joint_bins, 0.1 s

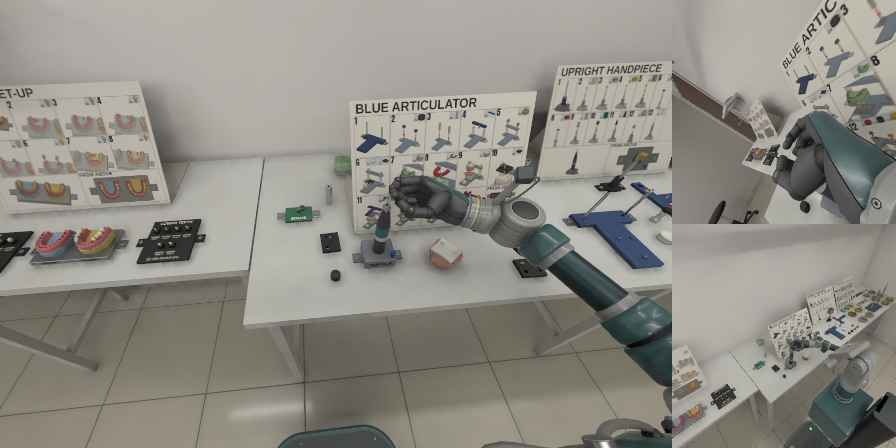R joints 12 64 -18 107 151 -42 4, 474 -149 172, -21 98 0, 98 21 0, 3, tips 18 34 106, 18 60 108, 6 44 75, -10 40 66, -21 39 60. Torso joints 559. Base. Head -6 49. Camera 130 -12 517, 65 -6 -75, -10 -100 0

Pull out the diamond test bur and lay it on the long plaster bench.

126 125 131 129 122 128 132 8 128 128 128 128 128 128 128 128 128 128 128 128 128 128 128 129 128 128 128 128 128
